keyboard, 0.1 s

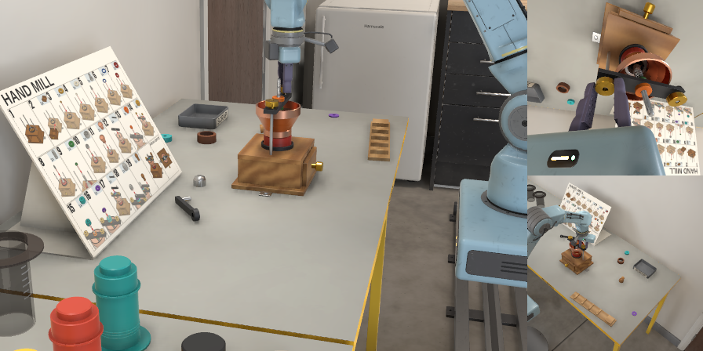R 53 363 1514, 0 100 -1, 25 -1 -97, 26. Base. Camera 1312, 1 35 94, 100 -2 0

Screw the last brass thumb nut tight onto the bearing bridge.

> a2 e12 x10
